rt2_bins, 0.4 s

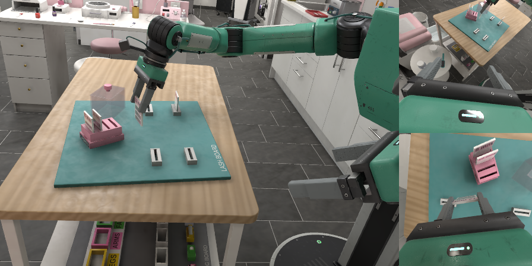R 714 -386 153, 34 0 -94, 0 -100 0, 55. L 657 200 313, 20 -78 -59, -96 -28 5, 110. Camera 1009 443 573, -45 -74 -50, -88 47 10

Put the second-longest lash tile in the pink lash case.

0 178 79 134 129 127 159 151 128 128 128 128 128 128 0
